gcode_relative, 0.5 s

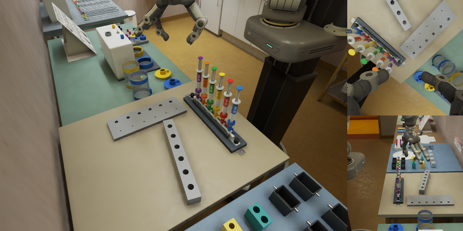R 511 51 329, 0 -1 -100, 75 -66 1, 59, tips 0 -43 167, 30 125 157, 0 40 169, -30 124 157. Base. Camera 727 634 599, -22 -68 -70, -94 34 -4

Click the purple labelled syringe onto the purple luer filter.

M2
